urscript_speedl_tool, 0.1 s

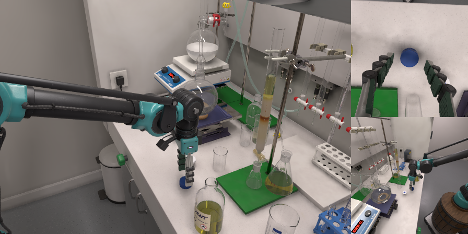R 28 644 696, 0 100 0, -28 0 96, 64. Camera 696, 0 53 85, 100 1 0

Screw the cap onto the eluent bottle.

speedl(in_tool([0.001, 0.007, 0.085, 0.00, 0.00, 0.00]), a=5)
rq_move(113)
